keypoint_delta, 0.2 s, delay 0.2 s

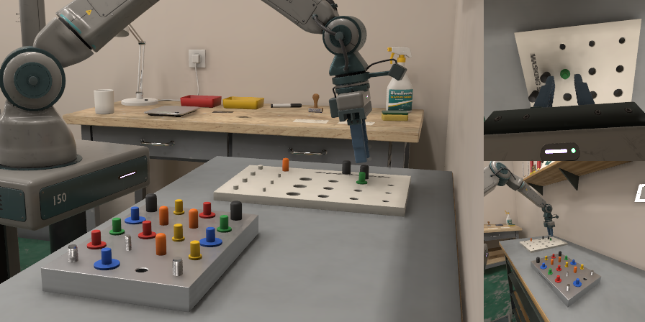R 227 242 1153, 17 98 -6, -31 0 -95, 31. Camera 315, 0 22 98, 100 0 0

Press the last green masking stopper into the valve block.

R500534498500500501501500501
